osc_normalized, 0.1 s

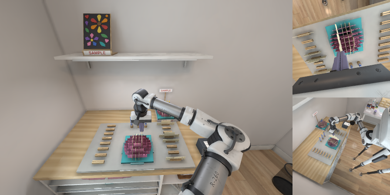R 680 9 201, 0 0 -100, 0 100 0, 0. Base. Camera 261 -3 654, 87 -3 -49, -4 -100 0

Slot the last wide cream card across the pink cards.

[0.007, 0.000, -0.028, 0.000, 0.007, 0.001, 0.99, 0.000, 0.000, 0.000]
